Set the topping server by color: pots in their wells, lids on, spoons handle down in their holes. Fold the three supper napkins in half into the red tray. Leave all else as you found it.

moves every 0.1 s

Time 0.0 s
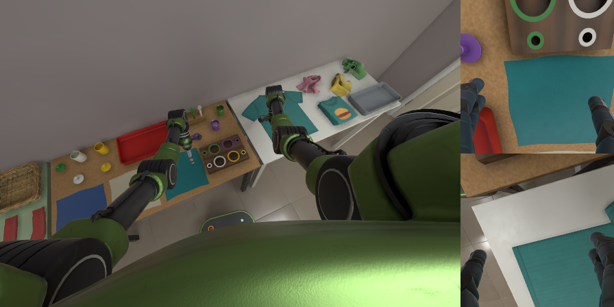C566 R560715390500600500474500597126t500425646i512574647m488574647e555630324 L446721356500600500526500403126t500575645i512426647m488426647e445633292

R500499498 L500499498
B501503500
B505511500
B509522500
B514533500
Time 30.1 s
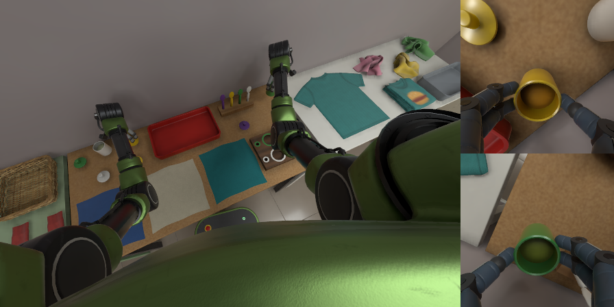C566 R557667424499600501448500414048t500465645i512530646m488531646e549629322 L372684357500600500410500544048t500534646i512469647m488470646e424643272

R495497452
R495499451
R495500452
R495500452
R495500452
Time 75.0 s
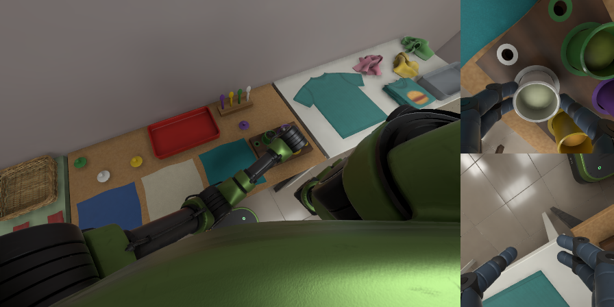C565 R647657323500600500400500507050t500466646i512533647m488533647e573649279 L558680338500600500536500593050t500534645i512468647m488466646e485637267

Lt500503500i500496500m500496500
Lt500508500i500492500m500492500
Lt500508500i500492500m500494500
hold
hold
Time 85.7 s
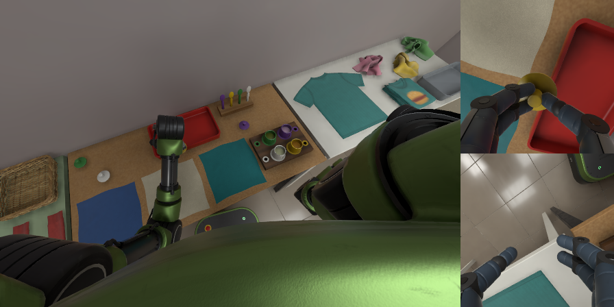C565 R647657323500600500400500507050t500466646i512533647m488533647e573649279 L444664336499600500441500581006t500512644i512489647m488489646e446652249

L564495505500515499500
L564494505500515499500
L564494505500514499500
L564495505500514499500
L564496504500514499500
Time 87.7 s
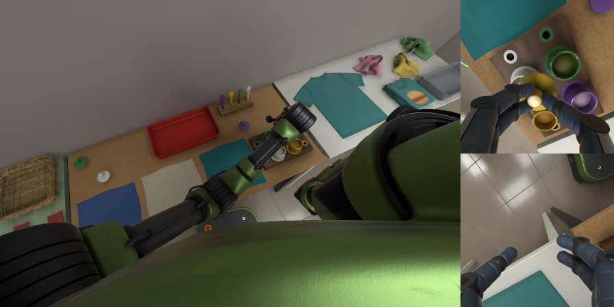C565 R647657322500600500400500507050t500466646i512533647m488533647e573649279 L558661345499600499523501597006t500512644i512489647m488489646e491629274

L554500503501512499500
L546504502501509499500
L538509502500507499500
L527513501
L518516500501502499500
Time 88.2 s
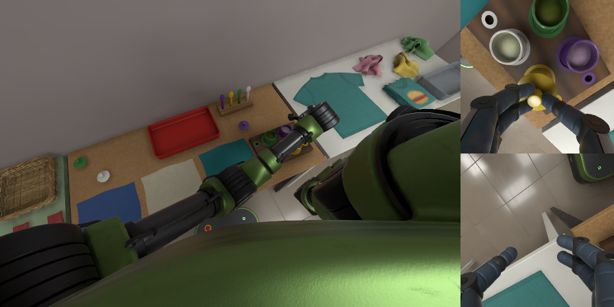C565 R647657322500600500400500507050t500466646i512533647m488533647e572649279 L577663347499600499536501593006t500512644i512489647m488489646e503617278

L509514499501501499500
L505510499
L502504499
hold
hold
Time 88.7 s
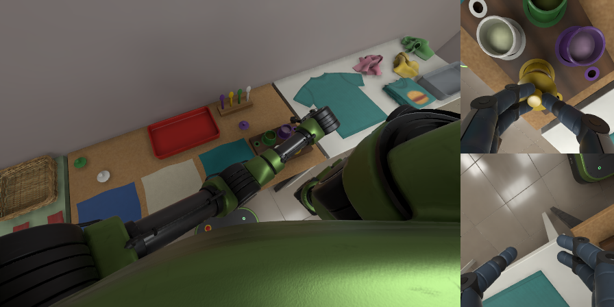C565 R647657322500600500400500507050t500466646i512533647m488533647e572649279 L580668347500600500536500593006t500512644i512489647m488489646e504615279

L499499499t500488495i500513494m500511495
hold
hold
L499500499499500500500
L500503500497500501500
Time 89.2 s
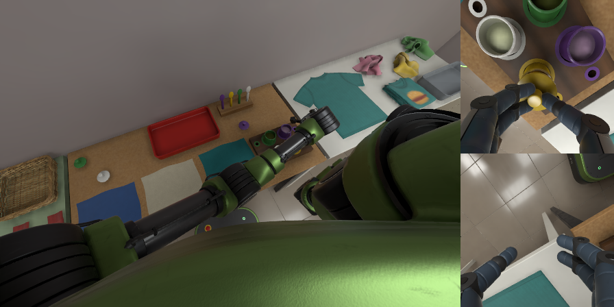C565 R647657322500600500400500507050t500466646i512533647m488533647e572649279 L580668347500600499536501593006t500512644i512489646m488489646e504615279

L500505500496500501500
L500507500495500502500
L499507500496500502500
L499506499
L498506499
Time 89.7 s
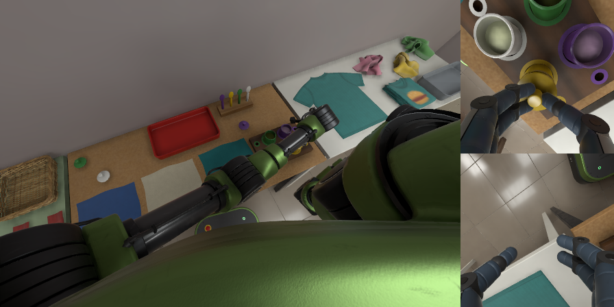C565 R647657322500600500400500507050t500466646i512533647m488533647e572649278 L581671347497600493536507593006t500512644i512489646m488489646e507610281

L499505498
L498504498
L499503498
L499502498
L499502499
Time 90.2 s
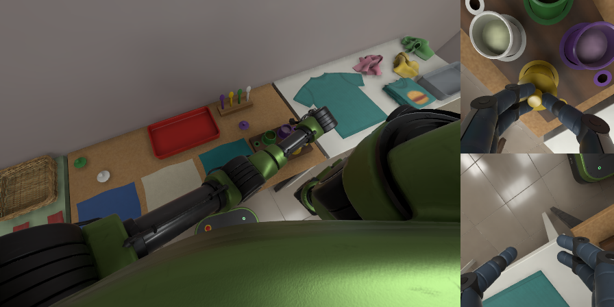C565 R647657322500600500400500507050t500466646i512533647m488533647e572649279 L581673347497600494536507593006t500513644i512489646m488489646e507610282

hold
L499501499
L499501498
L499501498
L498502498
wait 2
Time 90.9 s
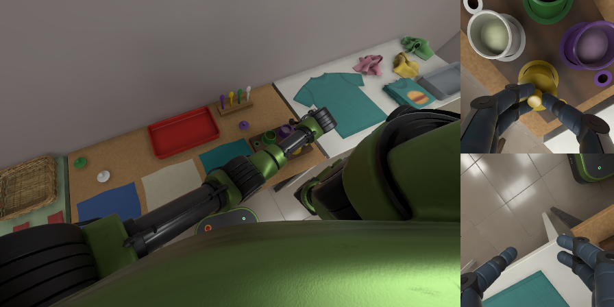C565 R647657322500600500400500507050t500466646i512533647m488533647e573649279 L581674347497600494536507593006t500512644i512489646m488489646e507609282

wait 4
L499503498
L499504498
hold
L498504498
hold
hold
L498505498
hold
hold
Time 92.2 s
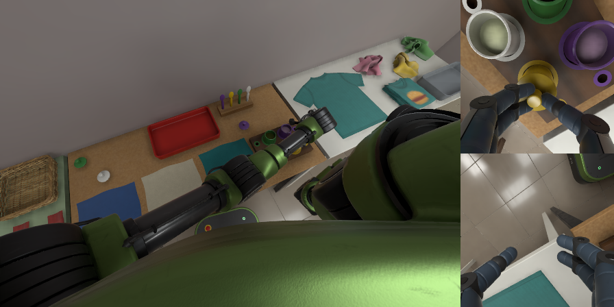C565 R647657323500600500400500507050t500466646i512533647m488533647e573649279 L581674347497600494536506593006t500512644i512489646m488489646e507609282

L498504497
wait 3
L499500498
L498502498t500492497i500510496m500509496
Lt500497499i500503499m500503499
Lt500501500i500499500m500499500
Lt500502500i500498500m500498500
Lt500503500i500497500m500497500
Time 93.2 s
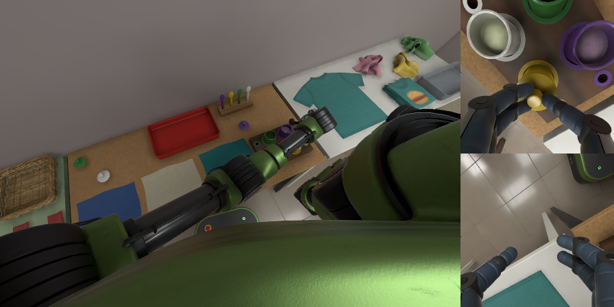C565 R647657322500600500400500507050t500466646i512533647m488533647e573649279 L581674347497600494536507593010t500514644i512487646m488487646e507609282

Lt500504500i500496500m500496500
Lt500513501i500487500m500487500
Lt500516501i500486500m500485500
Lt500517502i500489500m500490500
Lt500512501i500497500m500497500
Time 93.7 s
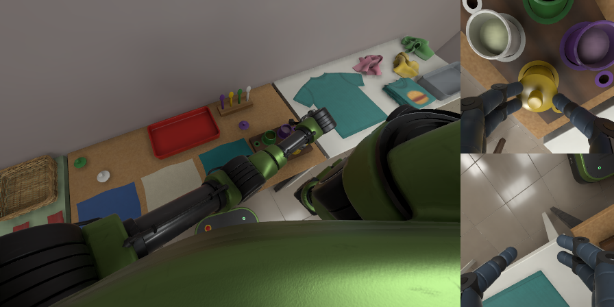C565 R647657322500600500400500507050t500466646i512533647m488533647e573649279 L581675347497600494536507593040t500530645i512473646m488474646e507609282

Lt500502501
Lt500497500i500502500
Lt500494500
Lt500495500
Lt500496500
Lt500497500
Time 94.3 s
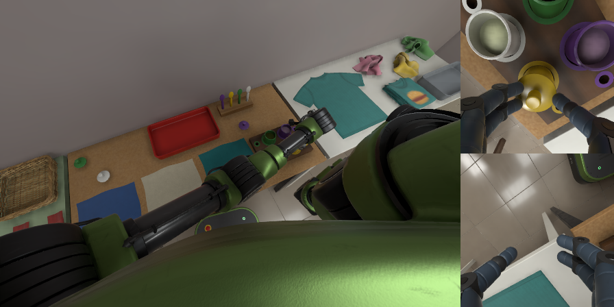C565 R647657322500600500400500507050t500466646i512533647m488533647e572649279 L580675347497600494536507593036t500528646i512475646m488475646e507609282

hold
Lt500498500
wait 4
L498500497
hold
hold
L499500498
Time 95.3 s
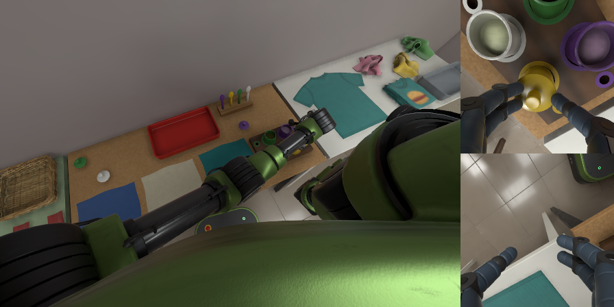C565 R647657322500600500400500507050t500466646i512533647m488533647e572649278 L580675347497600494536507593034t500526646i512475646m488475646e506610281

Lt500499499
hold
L499498498
L499495498
L499490498501500499500
L499483499502500499500
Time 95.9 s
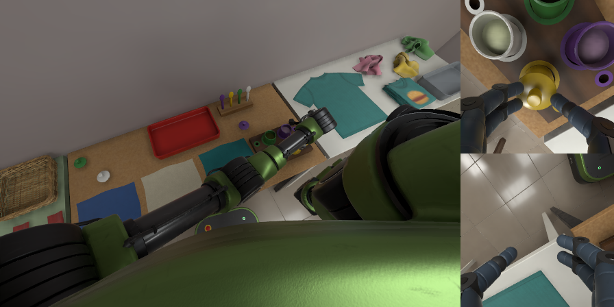C565 R647657322500600500400500507050t500466646i512533647m488533647e572649279 L580673347498600494536506593034t500525645i512475646m488475646e506610281

L496476499503499498500t500501500i500499500m500499500
L491470498504498498500
L479471497504495498500t500502500
L465477496503492499500
L450487495502489500500
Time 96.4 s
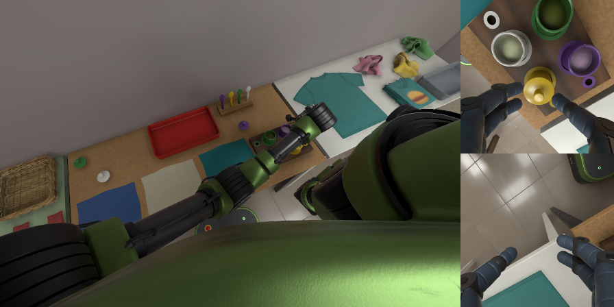C565 R647657322500600500400500507050t500466646i512533647m488533647e572649279 L575663346500600499532501595036t500527645i512474646m488474646e501619278

L440495494501487500500
L434499494500486500500i500499500m500499500
L432501494499485501500
L432501494499485501500
L432502494500485501500
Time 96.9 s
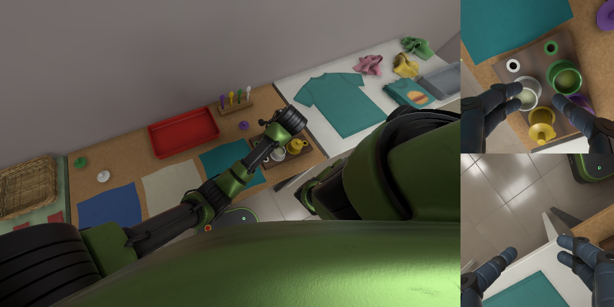C565 R647657322500600500400500507050t500466646i512533647m488533647e573649279 L546662344501600500510500599037t500527645i512473646m488473646e485635272

L432502494500485501500t500501500i500499500
L431502494500485501500
L431501494499484501500m500499500
L432502494499484501500
L432502494499485501500
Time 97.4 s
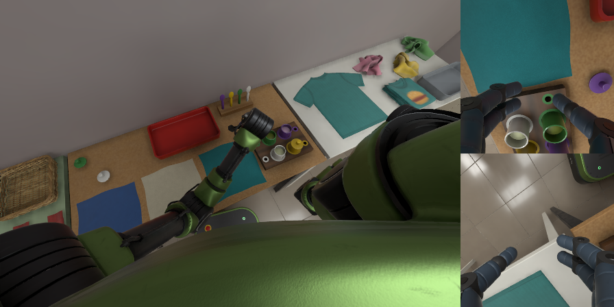C565 R647657322500600500400500507050t500466646i512533647m488533647e573649279 L517663342501600500487500599039t500528645i512473646m488472646e470644265

L432502494500485501500
L432501494500485501500t500501500i500499500
L432501494500485501500
L432501494500485501500m500499500
L432501494500485501500i500499500
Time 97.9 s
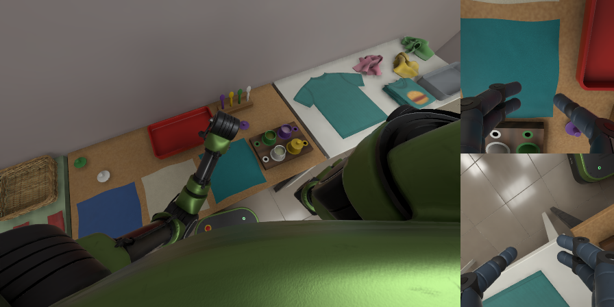C565 R647657322500600500400500507050t500466646i512533647m488533647e573649279 L491663340501600500468500595040t500529645i512472646m488472646e458649258

L432501493500485501500
L433502492500485500500
L433502490500485500500t500501500
L433502487500485501500
L434502485499486501500
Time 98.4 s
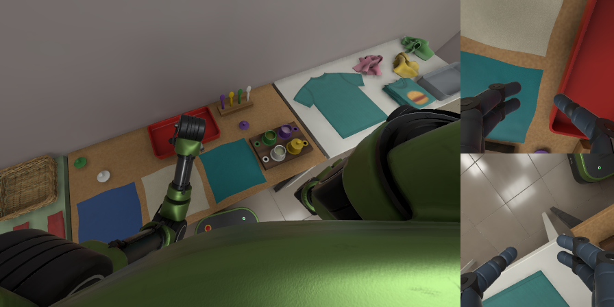C565 R647657322500600500400500507050t500466646i512533647m488533647e573649279 L460664337501600500446501584041t500530645i512471646m488471646e449652251

L434502484500486501500
L434502484500486501500
L434503483500485501500
L434503483500485501500i500499500m500499500
L434503483500485501500
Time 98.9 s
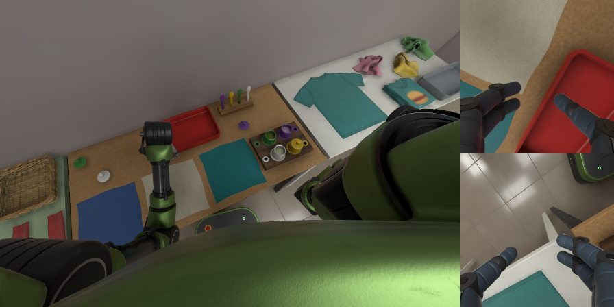C565 R647657323500600500400500507050t500466646i512533647m488533647e573649279 L435666331501600500431501572042t500530645i512471646m488471646e444653244

L434503483500486501500
L434503483500486501500
L434503483500485501500
L434502483500485501500
L434502484500485501500
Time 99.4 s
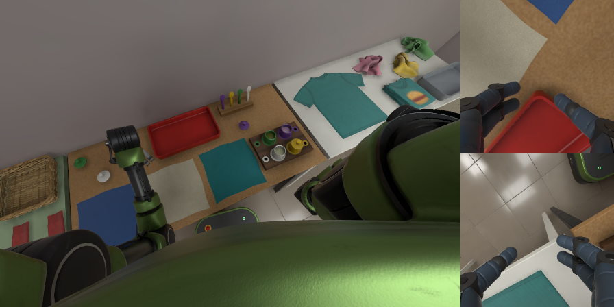C565 R647657323500600500400500507050t500466646i512533647m488533647e573649279 L404667323501600500416501554042t500530645i512471646m488471646e441653242

L434502484500486501500
L434503484500486501500t500501500
L434503484500486501500
L434503484500485501500
L434503483500485501500
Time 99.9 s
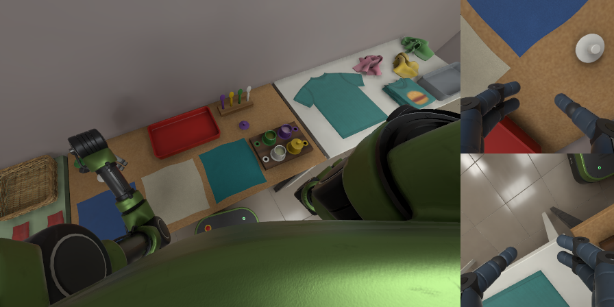C565 R646658321500600500400500507050t500466646i512533647m488533647e572650277 L375669315501600500406501535043t500531645i512471646m488471646e435653245

L436504484500486501500
L439507486500488501500
L448513489499490501500
L459520492500493501500
L470524495
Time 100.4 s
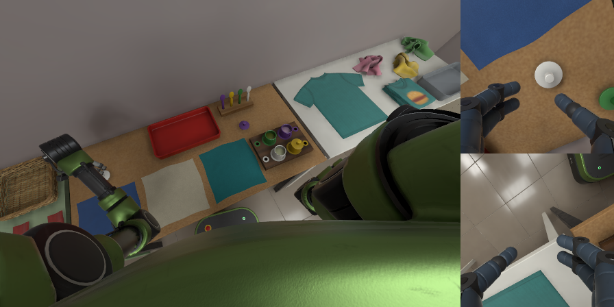C565 R646658321500600500400500507050t500466646i512533647m488533647e573650277 L353674310501600500402501520043t500531645i512471646m488471646e426651250

L480524497
L487520498
L492514499
L495509499
hold
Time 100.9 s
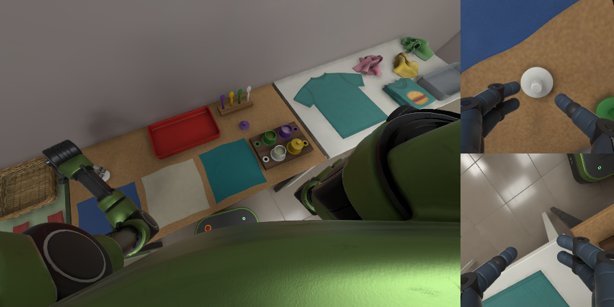C565 R646658321500600500400500507050t500466646i512533647m488533647e573650277 L348681310500600500402500519043t500531645i512471646m488471646e425651249

hold
hold
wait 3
L501499500
hold
hold
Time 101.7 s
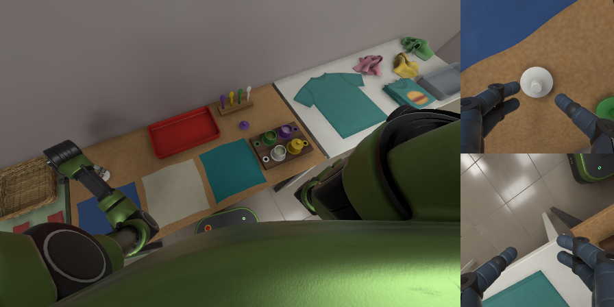C565 R646658321500600500400500507050t500466646i512533647m488533647e573650277 L348681310500600500402500519043t500531645i512471646m488471646e425651249

L500500499
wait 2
L499503499t500499500i500501500m500501500
L499506499t500495499i500504499m500504499
L499511499t500499500i500501500m500501500
L499514498t500496500i500503500m500503500
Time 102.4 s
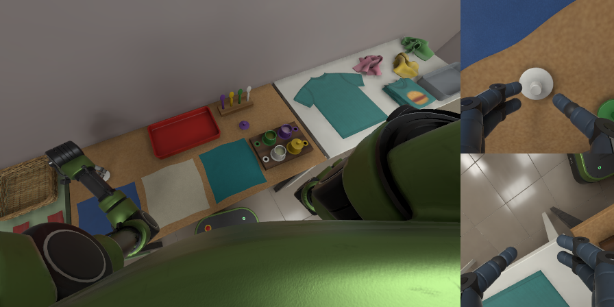C565 R646658321500600500400500507050t500466646i512533647m488533647e573650277 L348684310500600500402500519039t500528645i512472646m488472646e425651249

L499516498t500501501i500500501m500500501
L499516498t500497500i500503500m500503500
L500514499t500499500i500501500m500501500
L500511499t500495499i500504499m500504499
L500507499t500500501i500500501m500500501
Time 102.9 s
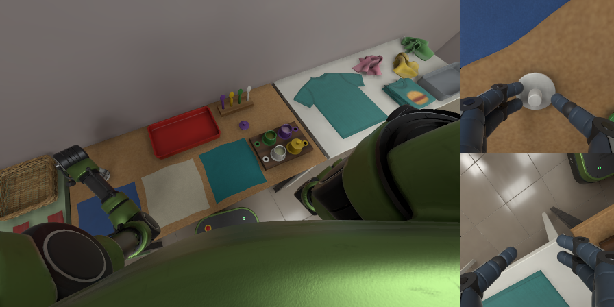C565 R646658321500600500400500507050t500466646i512533647m488533647e573650277 L347690310500600500402500519034t500526645i512475646m488474646e426651248

Li500499500m500499500
hold
Lt500496500i500505500m500504500
Lt500494500i500505500
hold
Lt500494500i500505500m500505500
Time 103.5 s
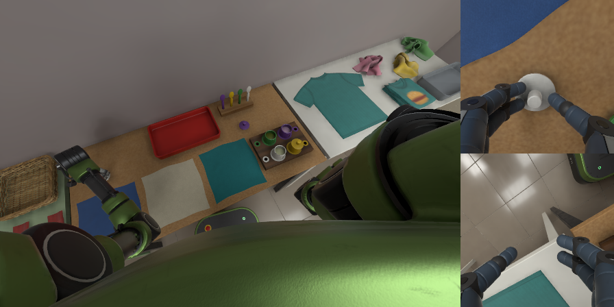C565 R646658321500600500400500507050t500466646i512533647m488533647e573650277 L347691310500600500402500519027t500522646i512478647m488478647e426651248

Lt500494500i500505500m500505500
Lt500494500i500505500m500505500
Lt500494500i500505500m500505500
Lt500494500i500505500m500505500
Lt500494500i500505500m500505500
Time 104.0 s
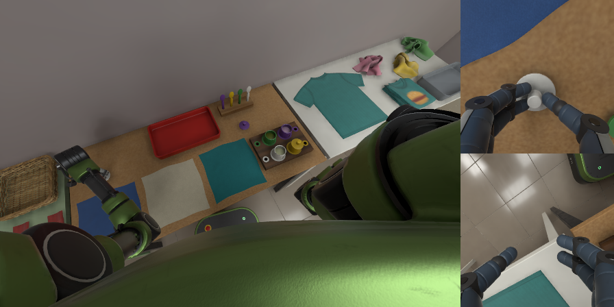C565 R646658321500600500400500507050t500466646i512533647m488533647e573650277 L347691310500600500402500519012t500514646i512485647m488484647e426651248

Lt500500499i500505500m500502500
Li500505500m500500499
Lt500495498i500502499m500503499
Lt500490497i500503498m500506498
Lt500489497
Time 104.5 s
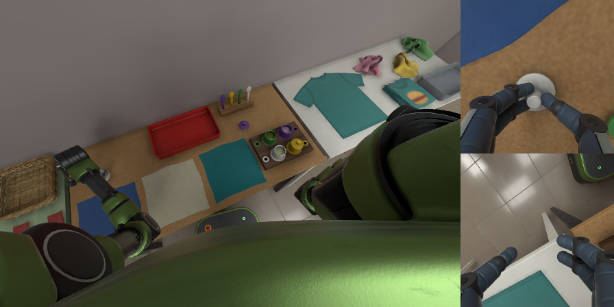C565 R646658321500600500400500507050t500466646i512533647m488533647e573650277 L347691310500600500402500519008t500511645i512488647m488485647e426651248

Lt500491497i500504498m500506498
Li500505498m500507498
Li500506498
hold
Lm500508497
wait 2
L500497500t500492497i500506498
L500494500m500508497
L500487500
